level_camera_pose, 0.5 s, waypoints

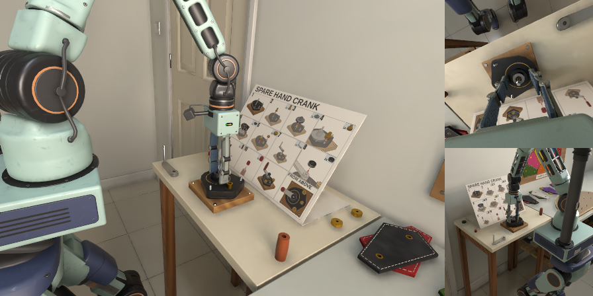R 7 349 657, 1 100 0, -43 1 90, 54. Base. Camera 416, 2 39 92, 100 -5 0
R502587414501600500457501590054 B500500500

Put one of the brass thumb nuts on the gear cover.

R506574411502600501447501585054
